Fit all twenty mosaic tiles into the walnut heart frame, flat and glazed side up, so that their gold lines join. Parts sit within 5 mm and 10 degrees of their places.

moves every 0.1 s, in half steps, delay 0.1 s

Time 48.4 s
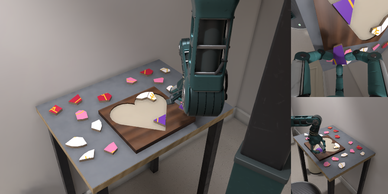C537 R539664458502590543471460587031t500473636i520512636m481511636e538600382

R453506476489418477500i493494495m505497497
R454508478483418477500i493493495
R456510479481418479500i493493495
R456512479479418478500t500506496i493493495
R456514479478418480500i493493495
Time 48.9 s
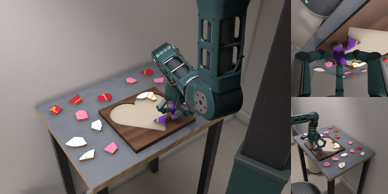C537 R526666451494596528410482540031t500473636i520512637m482511636e545600385

R454512478478418482500i493493495
R456512479479418484500i493493495
R458514479483418487500i493493495m504497497
R463516482486428490500i493493495m504497497
R473518485491444494500i493493494m504497497
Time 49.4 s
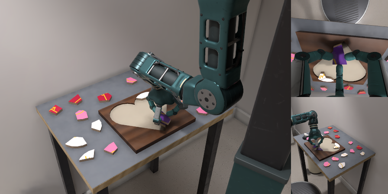C537 R514670444497600505406499466031t500473636i520512637m482511636e546601391

R484518490493466496500i493493495
R493516494494486499500i493493495m504497498
R496510499498496500500i493492495m504497498
Ri493492495m504497498
Ri493492495m504497498
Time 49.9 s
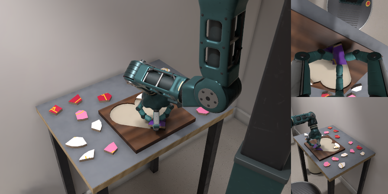C537 R511674443500600500416500445031t500473636i520512637m481511636e546601392

Ri493492495m504497498
Ri493492495m503497498
Rt500507496i493492495m503497498
Ri493492495m503497498
Ri493492494m503497497
R500500500498500500500i493492495m503497498
R500498502497498495500i493492495m503497498
R499500504498498491500t500506496i493492494m503497498
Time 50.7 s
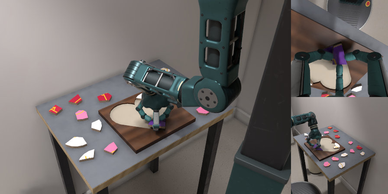C537 R511674443501600499416501445031t500473636i520512637m481511636e545601393

R498506501500498485500i493492494m503497498
R498510500500500484500i493492494m503497498
R498512501t500506497i494493496m501498499
R500512502t500504498i496495497m500499499
R500506500500500500500t500501499i499498499m500499500
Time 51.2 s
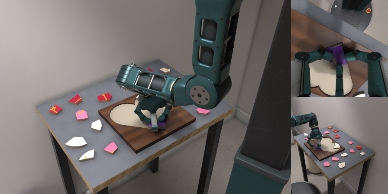C537 R511677443510599499417508445031t500473636i520512637m481511636e541602396

Rt500499500i501500500m499500500
Rt500498500i501501500m499501500
R500500500t500498500i502501500m498501500
Ri503502500m496503500
Rt500501500
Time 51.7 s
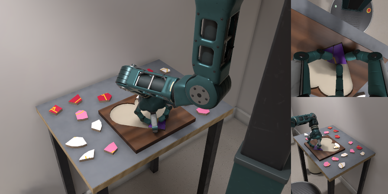C537 R511677443511599499417508445035t500471636i522513637m479512636e541602396

hold
hold
hold
R502492500501500513500t500500501
R500482502503498521500t500498501i502501500m498501501
R483476504502486517500t500494502i506503501m494503502
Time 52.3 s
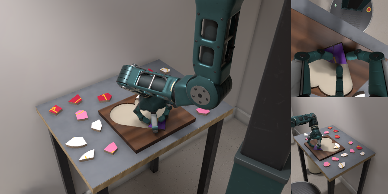C537 R511676443505600499417503445038t500472636i523513637m477513636e544601393

R458474510500468506500
R418482523500446500500
R385492531500428500500
R370498533500424500500
R370500533500428500500
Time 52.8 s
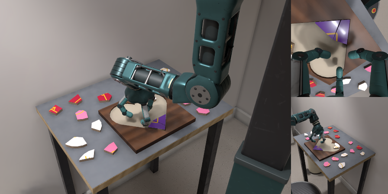C537 R490671448500600500450500414050t500467638i529517638m471517638e535602401

R370500533500432502500
R372500534500436502500
R370500533500440502500
R374502532500444502500
R400510526501456502500
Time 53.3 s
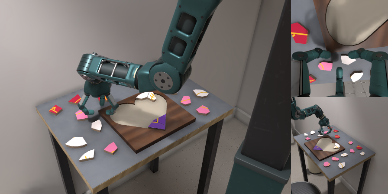C537 R454671457501600499510499400050t500467638i529517638m471517638e511597413

R433518518501470502500
R467520508500486502500
R489514503500496502500
hold
R500502500
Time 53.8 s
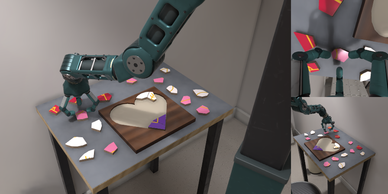C537 R442675461500600500529500404050t500467638i529517638m471517638e502593417

hold
hold
hold
R502512500
R504526501
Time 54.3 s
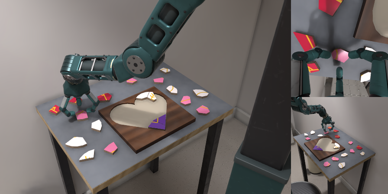C537 R441676461500600500529500404050t500467638i529517638m471517638e501593417

R504528501
R502522500
R500512500
hold
hold
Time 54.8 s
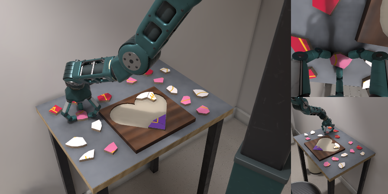C537 R442681461500600500529500404050t500467638i529517638m471517638e499591418

R500500500t500503499i497499499m502499499
R500500500500498500500t500505499i496497499m504498499
Rt500505499
Ri497498499m503498499
Rt500498500i497498498m501500499
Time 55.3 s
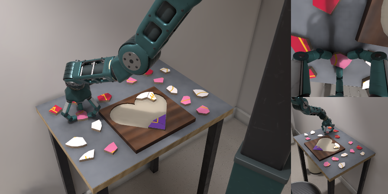C537 R442681461500600500529500404044t500471637i526515637m473516638e499591418

Rt500501499i494497497m504498498
Rt500504497i491495495m507496496
Rt500504498
hold
hold
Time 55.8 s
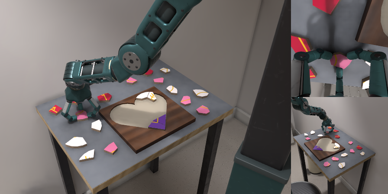C537 R442681461500600500529500404043t500471636i526515636m473516637e499591418

R500476500m508496496
R500454500500504500500
R506456501500514500500
R512468501500528500500
R520478503500552500500
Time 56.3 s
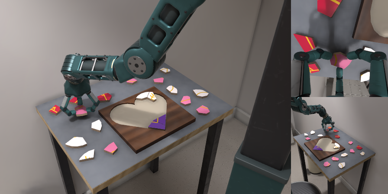C537 R443673461500600500522500402043t500471636i526515636m473516637e503594416

R528486505498574500500
R529492507498584500500
R531496508500586498500
R531498510500586498500
R531500510500586498500
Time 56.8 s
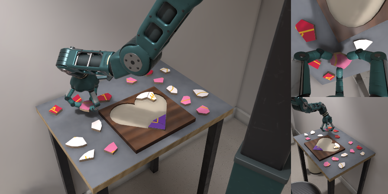C537 R451671463499600500452500412043t500471636i526515636m473516637e497590420

R531500510499586498500
R531500510498584500500m508496496
R530500512500584500500i491496495m508496496
R532500512500586500500i491496495m508496496
R531498514498586500500i491496495m508496496
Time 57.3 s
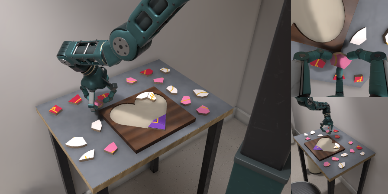C537 R459671465499600500403499476043t500471636i526515636m473516637e492584430

R531498514498586500500i491496495m508496496
R533498515500586498500i491496495m508496496
R536500513500586498500i491496495m508496496
R535500515500586500500i491496495m508496496
R537500516498584500500i491496495m508496496
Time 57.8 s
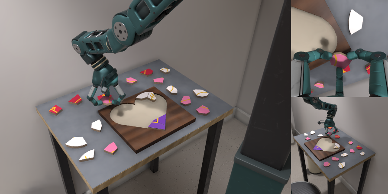C537 R468671469500600500417500555043t500471636i526515636m473516637e497581439

R539500516500586500500i491496495m508496496
R542500515500586500500i491496495m508496496
R544500515500586500500i491496496m508496496
R546500516500586500500t500502500i491496496m509496496
R548500514500586500500i491496496m509496496
